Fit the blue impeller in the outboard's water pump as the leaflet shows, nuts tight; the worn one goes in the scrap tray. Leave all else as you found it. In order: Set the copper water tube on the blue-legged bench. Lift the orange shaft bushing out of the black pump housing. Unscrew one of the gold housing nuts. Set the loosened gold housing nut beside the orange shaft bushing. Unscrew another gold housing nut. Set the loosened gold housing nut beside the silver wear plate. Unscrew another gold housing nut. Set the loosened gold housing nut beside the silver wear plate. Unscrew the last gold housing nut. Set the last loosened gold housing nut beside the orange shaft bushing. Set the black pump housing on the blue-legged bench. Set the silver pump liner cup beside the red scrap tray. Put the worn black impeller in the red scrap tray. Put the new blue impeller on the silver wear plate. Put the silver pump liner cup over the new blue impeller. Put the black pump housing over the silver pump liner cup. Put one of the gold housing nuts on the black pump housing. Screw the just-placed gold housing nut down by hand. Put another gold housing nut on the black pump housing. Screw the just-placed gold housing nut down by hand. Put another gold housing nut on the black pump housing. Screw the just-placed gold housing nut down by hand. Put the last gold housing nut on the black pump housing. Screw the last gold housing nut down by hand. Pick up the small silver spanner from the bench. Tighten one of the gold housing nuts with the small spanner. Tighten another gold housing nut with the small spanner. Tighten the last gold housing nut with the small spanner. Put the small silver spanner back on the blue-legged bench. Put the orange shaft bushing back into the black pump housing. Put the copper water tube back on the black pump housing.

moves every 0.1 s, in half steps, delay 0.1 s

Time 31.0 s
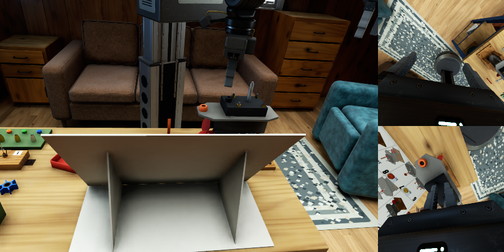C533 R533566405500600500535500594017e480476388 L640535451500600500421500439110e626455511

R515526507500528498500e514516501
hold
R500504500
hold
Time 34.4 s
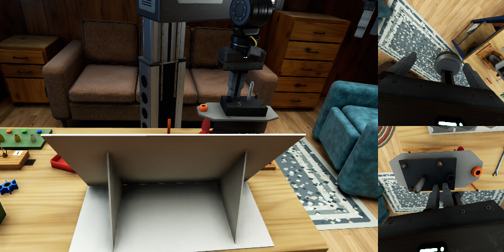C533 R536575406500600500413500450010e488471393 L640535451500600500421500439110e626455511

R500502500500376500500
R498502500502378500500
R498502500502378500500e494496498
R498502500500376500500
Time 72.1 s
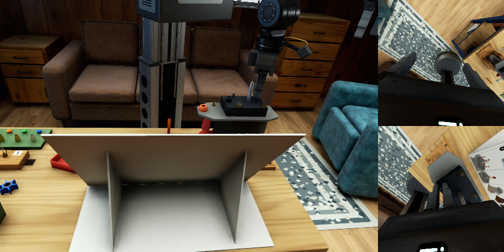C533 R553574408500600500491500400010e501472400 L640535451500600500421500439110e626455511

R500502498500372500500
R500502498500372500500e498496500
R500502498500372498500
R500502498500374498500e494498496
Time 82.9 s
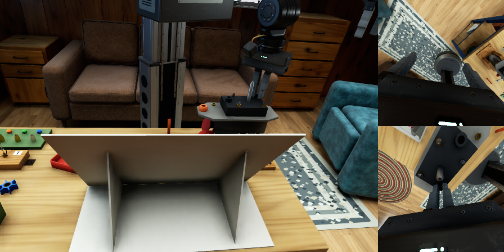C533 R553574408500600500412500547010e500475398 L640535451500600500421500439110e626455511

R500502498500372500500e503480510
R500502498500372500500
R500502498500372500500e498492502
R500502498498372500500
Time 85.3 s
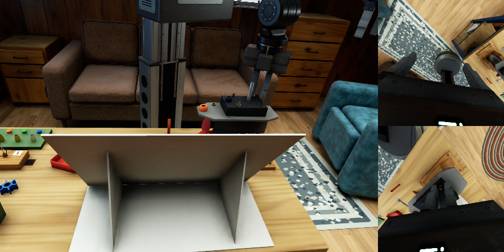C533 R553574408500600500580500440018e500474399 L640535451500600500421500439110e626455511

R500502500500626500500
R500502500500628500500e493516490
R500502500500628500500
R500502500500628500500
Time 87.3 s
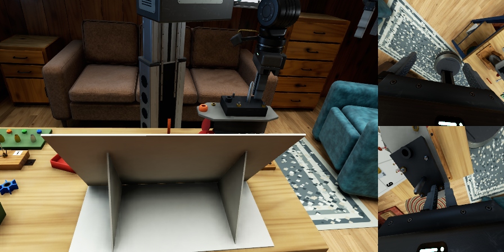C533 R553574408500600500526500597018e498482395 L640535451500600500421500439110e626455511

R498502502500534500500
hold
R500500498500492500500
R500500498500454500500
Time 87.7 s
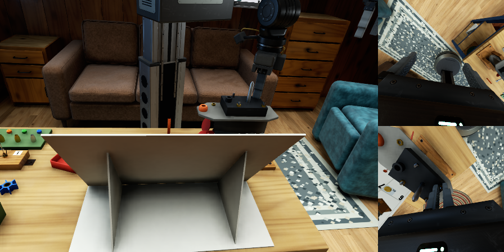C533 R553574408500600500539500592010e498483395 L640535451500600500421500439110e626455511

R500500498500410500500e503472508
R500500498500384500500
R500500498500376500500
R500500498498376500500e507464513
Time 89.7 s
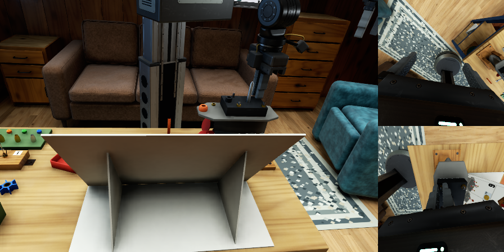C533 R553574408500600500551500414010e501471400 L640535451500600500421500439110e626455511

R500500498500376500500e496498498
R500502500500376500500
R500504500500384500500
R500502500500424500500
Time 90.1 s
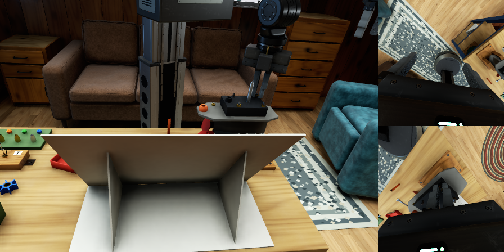C533 R553574408500600500598500479010e502470401 L640535451500600500421500439110e626455511

R500502500500468500500
hold
hold
R500472500500508500500
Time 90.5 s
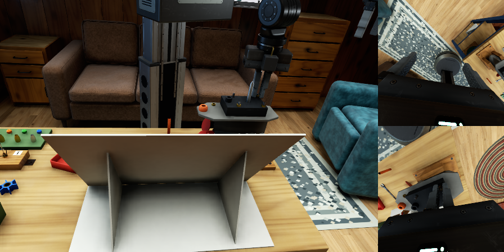C533 R553574408500600500600500493010e502469401 L640535451500600500421500439110e626455511

R504446500500520500500
R512448499500556500500
R518472499500590500500
R522494498500610500500
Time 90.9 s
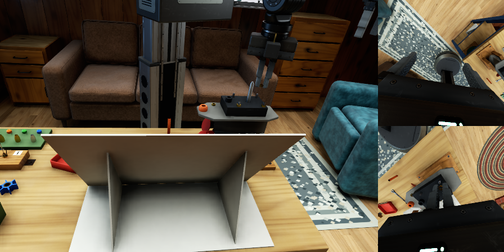C533 R554565408500600500595500468010e500465402 L640535451500600500421500439110e626455511

R526506496500616500500
R526524496500616500500
R522540498500612500500
R516564499500584500500
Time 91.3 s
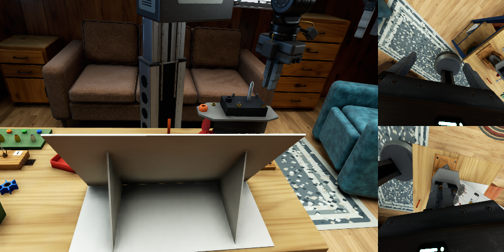C533 R560569407500600500536500407010e504474401 L640535451500600500421500439110e626455511

R510578499498554500500
R504568500498524500500
R502544500500508498510
R500522500500500498508
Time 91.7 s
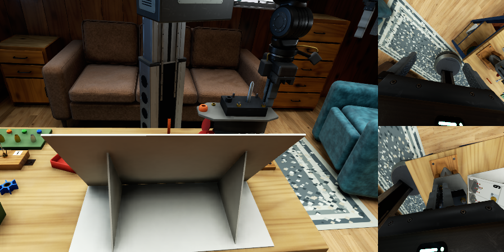C533 R561581407500600500512500401012e507485400 L640535451500600500421500439110e626455511

hold
hold
R500502500500500500500
R500502500
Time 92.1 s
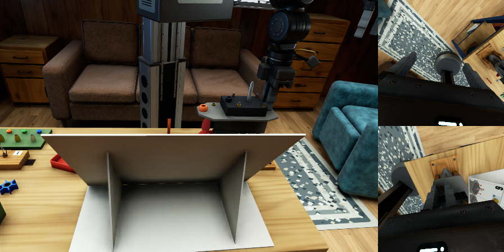C533 R561582407500600500512500401018e507485400 L640535451500600500421500439110e626455511

hold
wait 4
R500468498500512500500
R498438496500530500500
R495430492500566500500
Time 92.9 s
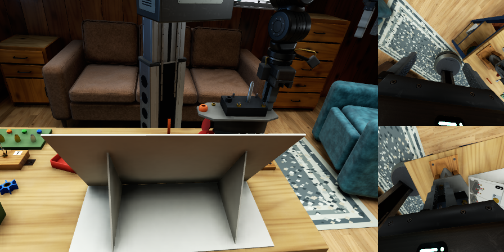C533 R561578406500600500507500400018e505482400 L640535451500600500421500439110e626455511

R491450491500598500500
R493470487500618500500e486482495
R493486487500624500500e492484499
R493492487500624500500e492478501
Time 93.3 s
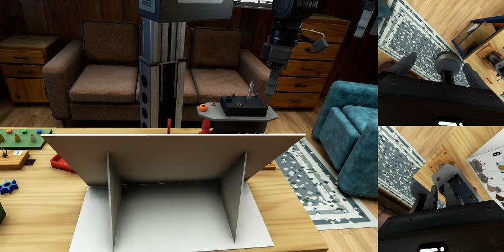C533 R560568404500600500444500417018e502479398 L640535451500600500421500439110e626455511

R491494487500624500500e492492497
R491494487500624500500e490488497
R493496487500624500500e490496495
R493496487500622500500e492488499
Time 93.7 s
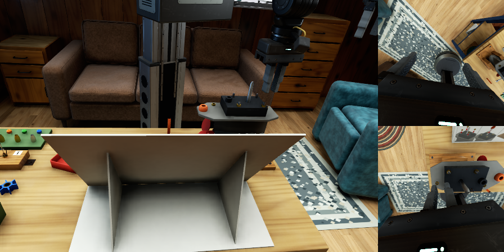C533 R558567402500600500402500478018e501478398 L640535451500600500421500439110e626455511

R493498487500624500500e490490497
R493496487500624500500e492488499 L500502500
R493498487500624500500e492494497
R491500487500624500500e492492497
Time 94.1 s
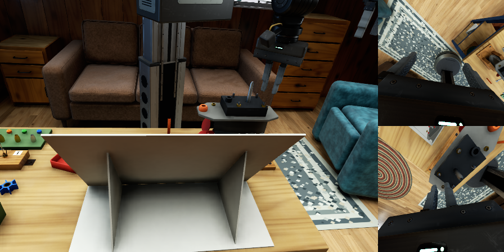C533 R557566399500600499425500567018e499477397 L640535451500600500421500439110e626455511

R491502489502624500500e492498495
R493506488502622500500e492496497
R493510488500618500500e489506493
R493518488500598500500e493512492
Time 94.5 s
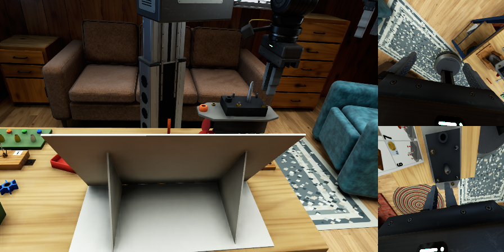C533 R555566397500600500500500600018e497477396 L640535451500600500421500439110e626455511

R495524492500574500500e498508496
R498520494500542500500e500500500
Re500494502
hold
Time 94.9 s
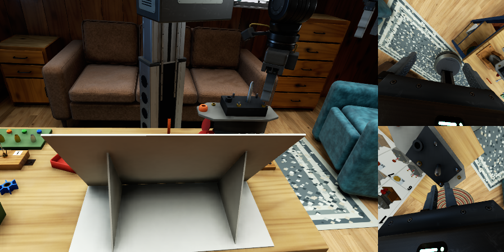C533 R555569395500600500543500590018e497479395 L640535451500600500421500439110e626455511

hold
hold
R500516500
R500528500
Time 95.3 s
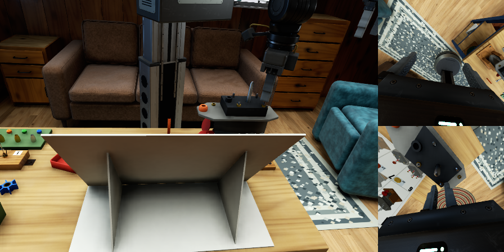C533 R555569395500600500543500590018e497479395 L640535451500600500421500439110e626455511

R498532500
R500524500
R500514502
R500508502
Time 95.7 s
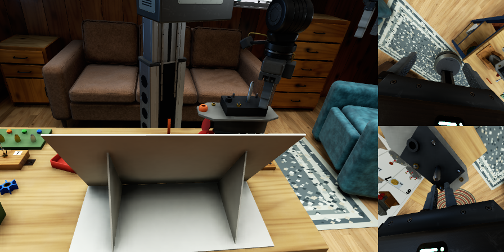C533 R555575395500600500543500590018e498482395 L640535451500600500421500439110e626455511

hold
R498502500500500500483
hold
hold
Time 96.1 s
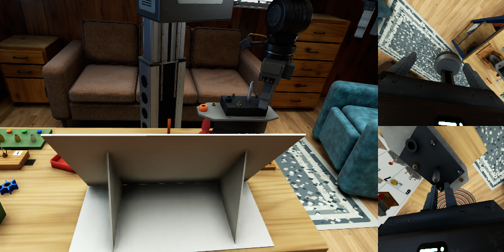C533 R554575395500600500543500590014e498483395 L640535451500600500421500439110e626455511

R500502500
hold
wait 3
R500502500500454500500
R500502500500406500500e505472510
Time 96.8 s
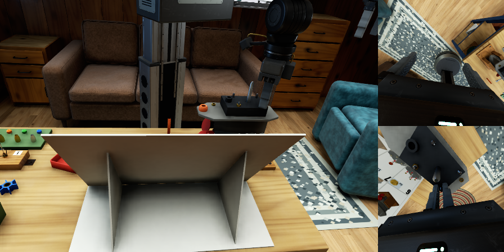C533 R554575395500600500541500591010e498482395 L640535451500600500421500439110e626455511

R500502500500380500500
R500502500500380500500
R500502500500378500500e509466515
R500502502500376500500e505476510
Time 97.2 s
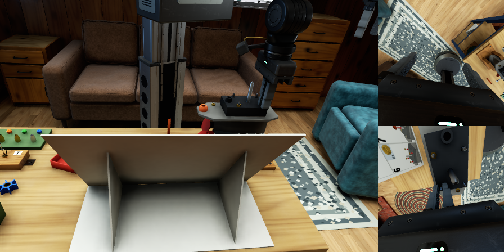C533 R554575395500600500474500597010e499479396 L640535451500600500421500439110e626455511

R500502502500376500500
R500502502500378500500e500494502
R500502502500378500500e498496500
R500502502500378500500
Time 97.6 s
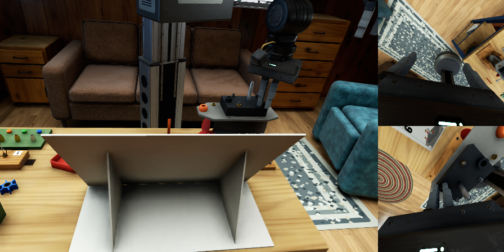C533 R555575395500600500410500544010e500475398 L640535451500600500421500439110e626455511

R500502502500378500500e498496500
R500502502500376500500e496498498
R498502502500376500500e494498496
R498502502500376500500e496496498
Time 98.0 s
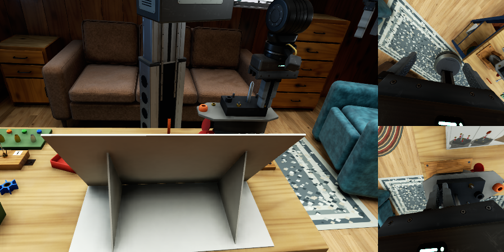C533 R555575395500600500412500453010e500476398 L640535451500600500421500439110e626455511

R498502502502378500500
R498502502502378500500e498500498
R498502502500378500500
R498502502500376500500e496498498
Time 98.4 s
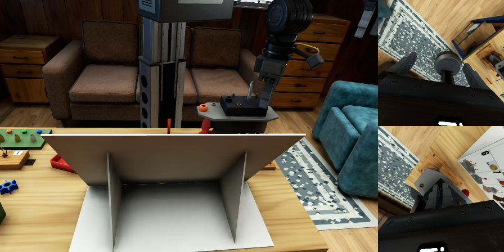C533 R555575395500600500476500403010e500475398 L640535451500600500421500439110e626455511

R498502500500376500500e498496500
R498502500500376500500e498496500
R498502500500378500500e500498500
R498502500500378502500e500498500
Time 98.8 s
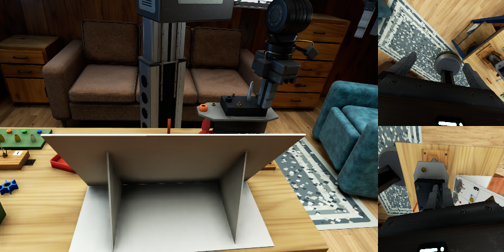C533 R555575395500600500549500413010e500475398 L640535451500600500421500439110e626455511

R498502500500378502500e500498500
R498502500500384500510
R498502500500424500508
hold
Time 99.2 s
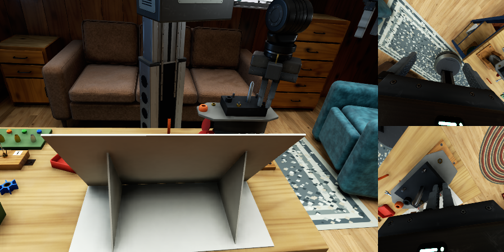C533 R554575395500600500599500483019e500475398 L640535451500600500421500439110e626455511

hold
R502502500500508500500
R502502500500548500500
R500502500500594500500
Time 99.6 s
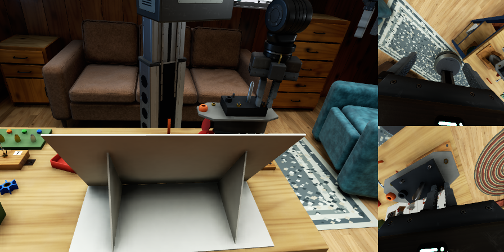C533 R555575395500600500599500485018e500475398 L640535451500600500421500439110e626455511

R498502500500620500500
R498502500500626500500
R500502500500628500500
R500502500500626500500
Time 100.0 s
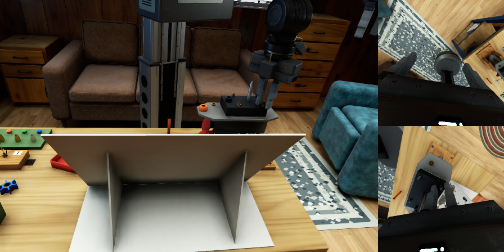C533 R554575395500600500558500418018e498481395 L640535451500600500421500439110e626455511

R500502500500626500500
R500504500500626500500e496516494
R500502500500626500500e500500500
R500502500500626500500e500490502
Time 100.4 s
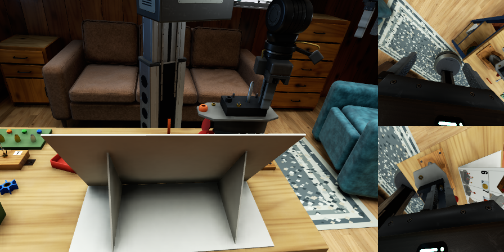C533 R554575395500600500486500401018e497485394 L640535451500600500421500439110e626455511

R500500502500626500500e500490502
R500502502500628500500e502496502
R500502500500628500500e500500500
R500504500500626500500e498494500
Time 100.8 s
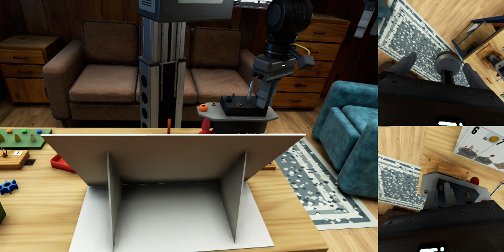C533 R555574395500600500415500447018e497484394 L640535451500600500421500439110e626455511

R498502500500626500500
R500502500500626500500e500490502
R500502500500628500500
R500500500500628502500e502488504
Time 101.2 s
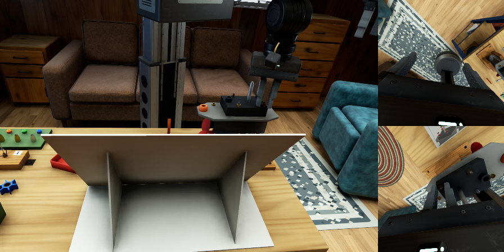C533 R555575395500600500409500541018e497485394 L640535451500600500421500439110e626455511

R498502500500628502500e502496502
R500502500500626500500e500490502
R500504500500628500500e498494500
R500502500500626500500e498494500
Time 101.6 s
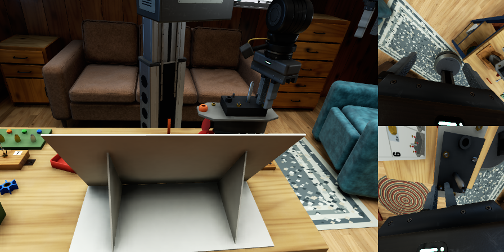C533 R555575395500600500473500596018e498485394 L640535451500600500421500439110e626455511

R500502500500628500500e498496500
R500502500500618500483e498494500
R500502500500578500500
R500500500500534500500
